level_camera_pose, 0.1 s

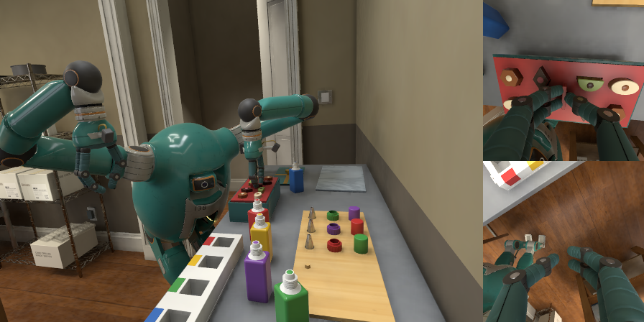R -328 181 631, 0 100 0, -65 0 -76, 12, tips 0 -15 145, 12 14 146, -12 14 147. L 23 294 900, 2 100 8, -27 8 -96, 1, tips 0 10 145, 12 -8 146, -12 -8 146. Base. Camera 378, -2 23 97, 100 9 0
R418545408500600500435500424012t500500500i500500500m500500500 L506574475502600508473508404001t500500500i500500500m500500500 B500500500

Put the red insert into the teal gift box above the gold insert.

L506574475502600508473508404000t500485492i500511495m500512494
